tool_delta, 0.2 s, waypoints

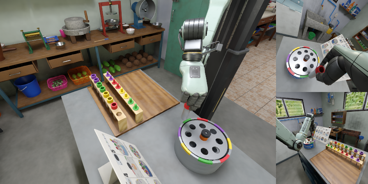R 204 387 385, 3 99 11, -6 11 -99, 16, tips 20 31 148, 20 78 150, 8 54 76, -13 51 67. Camera 648, 0 65 76, 100 0 0

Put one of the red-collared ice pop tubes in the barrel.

R544509503503502482485t501510498i501491498m500500500r500499500
